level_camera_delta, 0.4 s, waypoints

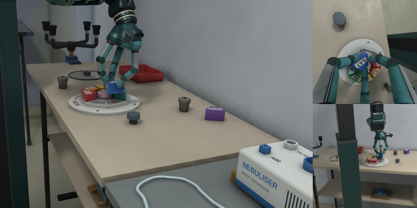R -109 253 965, -27 94 -21, -91 -17 38, 31, tips 0 -25 153, 17 10 150, -24 14 153. Base. Camera 338, 2 31 95, 100 -5 0

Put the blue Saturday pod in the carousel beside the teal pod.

R500520500501496501485t500505498i500500500m508497497
